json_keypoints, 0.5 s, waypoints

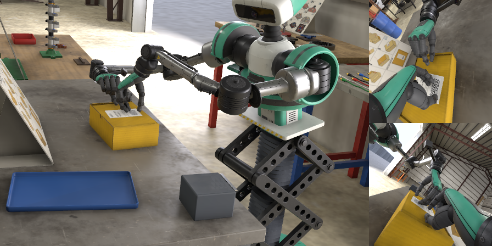R 529 -257 99, 7 72 -69, 6 68 73, 3, tips 16 34 123, 16 62 126, 7 44 74, -10 40 66, -22 39 59. L 506 -166 99, -11 16 -98, -59 79 19, 30, tips 14 -25 124, 23 -70 126, 6 -69 126, -10 -40 66, -21 -39 60. Base. Camera 1295 1407 688, -51 -79 -34, -86 51 9
{"right": {"points": [519.8, -343.7, 181.3, 528.0, -264.9, 90.4, 529.5, -248.9, 107.5], "thumb": [15.7, 34.4, 122.8], "index": [15.6, 62.0, 125.7], "middle": [6.6, 43.8, 74.3], "ring": [-10.0, 39.9, 66.1], "little": [-21.6, 39.1, 59.3]}, "left": {"points": [519.4, -184.9, 216.4, 491.7, -146.6, 103.3, 520.9, -185.8, 93.8], "thumb": [14.4, -24.7, 124.0], "index": [23.1, -69.7, 125.6], "middle": [6.0, -69.3, 125.5], "ring": [-9.7, -40.3, 66.1], "little": [-21.2, -39.5, 60.0]}, "base": [0.0, 0.0, 0.000]}

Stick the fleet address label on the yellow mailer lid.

{"right": {"points": [522.8, -343.3, 168.3, 529.5, -278.2, 63.1, 533.4, -235.9, 107.5], "thumb": [5.7, -3.0, 123.8], "index": [15.5, 61.1, 125.7], "middle": [6.6, 43.9, 74.3], "little": [-21.4, 39.2, 59.3]}, "left": {"points": [494.5, -184.9, 212.4, 464.5, -144.9, 100.4, 494.8, -184.9, 89.7], "thumb": [14.5, -24.7, 124.0], "index": [24.1, -71.4, 125.9], "middle": [6.0, -69.1, 125.0], "ring": [-9.8, -39.7, 65.8], "little": [-21.3, -39.5, 59.3]}, "base": [-0.3, 0.1, 0.000]}
